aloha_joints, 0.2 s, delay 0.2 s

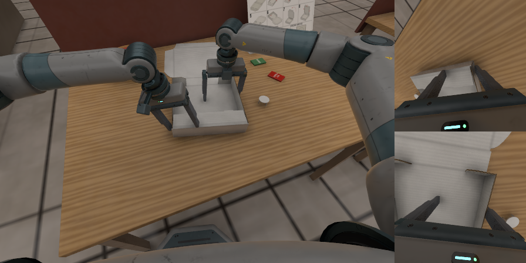R joints 83 30 -90 86 -97 86 58, 670 -161 15, 1 -1 -100, -3 -100 1, 127. L joints 83 29 -89 117 83 -73 78, 505 7 56, 2 -31 -95, 17 94 -30, 91. Torso joints 632. Base. Head -6 54. Camera 123 -6 547, 58 -6 -81, -10 -100 0
[1.447, 0.512, -1.545, 2.051, 1.453, -1.275, 1.363, 0.71, 1.450, 0.516, -1.573, 1.501, -1.685, 1.504, 1.015, 1.00, 0.632, 0.000, 0.000, 0.000, -0.098, 0.951]

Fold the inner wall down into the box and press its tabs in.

[1.450, 0.497, -1.553, 2.039, 1.451, -1.287, 1.368, 0.71, 1.467, 0.508, -1.574, 1.493, -1.676, 1.528, 1.003, 1.00, 0.631, 0.000, 0.000, 0.000, -0.097, 0.950]
